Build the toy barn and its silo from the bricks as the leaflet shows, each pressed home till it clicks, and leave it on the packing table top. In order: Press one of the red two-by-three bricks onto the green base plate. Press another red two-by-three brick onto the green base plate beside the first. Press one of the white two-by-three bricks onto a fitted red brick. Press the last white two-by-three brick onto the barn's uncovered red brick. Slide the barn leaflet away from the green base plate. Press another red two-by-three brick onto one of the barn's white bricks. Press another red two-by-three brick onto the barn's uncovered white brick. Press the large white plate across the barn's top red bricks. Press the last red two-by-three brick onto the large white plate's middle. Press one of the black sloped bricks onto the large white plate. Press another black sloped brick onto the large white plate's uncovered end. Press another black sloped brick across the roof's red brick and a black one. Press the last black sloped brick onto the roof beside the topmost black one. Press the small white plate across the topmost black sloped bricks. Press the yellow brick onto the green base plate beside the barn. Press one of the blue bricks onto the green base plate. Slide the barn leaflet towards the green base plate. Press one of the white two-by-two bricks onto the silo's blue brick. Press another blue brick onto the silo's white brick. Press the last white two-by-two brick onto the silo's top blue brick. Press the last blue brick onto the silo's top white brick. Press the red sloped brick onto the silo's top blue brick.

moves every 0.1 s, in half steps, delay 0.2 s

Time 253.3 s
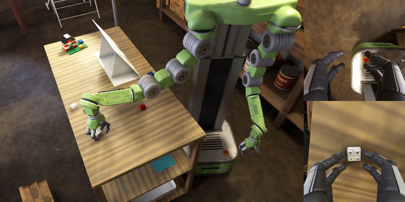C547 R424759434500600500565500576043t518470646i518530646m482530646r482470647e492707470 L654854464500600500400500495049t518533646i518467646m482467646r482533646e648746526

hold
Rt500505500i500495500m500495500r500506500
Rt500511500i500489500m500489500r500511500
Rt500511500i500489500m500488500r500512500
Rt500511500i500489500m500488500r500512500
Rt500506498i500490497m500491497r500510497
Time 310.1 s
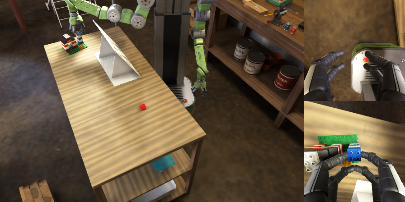C547 R353739653498600502576500565024t518480646i518521645m482505641r482495641e429695644 L588854601500600500400500495049t518533646i518467646m482467646r482533646e582747663

R502498500i500501500m500501500r500499500
Rt500499500i500501500m500501500r500499500
Rt500499500i500501500m500501500r500499500
R503496497500498500500t500498500i500501500m500502500r500498500
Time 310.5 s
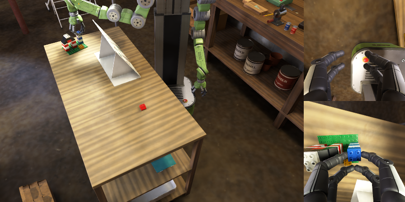C547 R353739653499600502576500565030t518478646i518524646m482507642r482493642e429695644 L588854601500600500400500495049t518533646i518467646m482467646r482533646e582747663

R509472485500494500500t500491500i500508500m500515502r500485502
R516450465500486500500i500510501m500518504r500482504
R532462430500470500500t500495501m500517504r500483504
R549486397500456498500i500502501m500511503r500489503
R555498381500450498500i500498500m500506501r500494501e546508452
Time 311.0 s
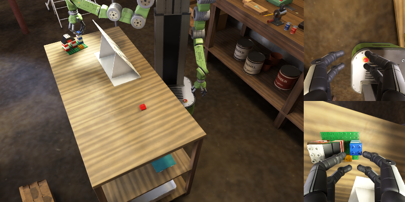C547 R357733645498600501567500574047t518469646i518532647m482523645r482477645e432691640 L588854601500600500400500495049t518533646i518467646m482467646r482533646e582747663

R554500378500448498500e542516453
R553500380500448498500e534518455 Le500502502
R553500382500448498500e531514457
R555500381500450498500m500501501e529510458
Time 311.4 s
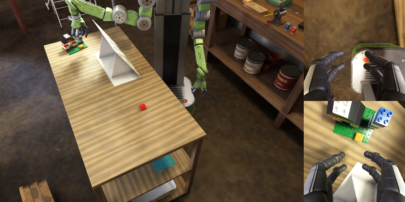C547 R369732619498600501534499594045t518470647i518531647m482529646r482471646e442694630 L588854601500600500400500495049t518533646i518467646m482467646r482533646e582748663

R560500382500450498500e527510458 Le500500502
R562502384500448498500m500501500r500499500e527506460
R565502385500448498500e526500463
R567504389500450498500
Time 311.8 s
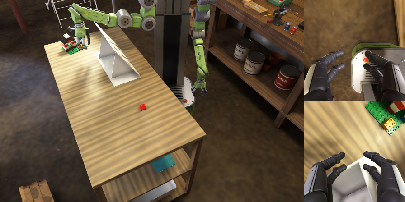C547 R379733596499600501501499600045t518470647i518531647m482530647r482471646e448696621 L588854601500600500400500495049t518533646i518467646m482467646r482533646e582748663

R570506392500450498500
R573506394498448499500
R575506395498448499500
R578508399498450499500
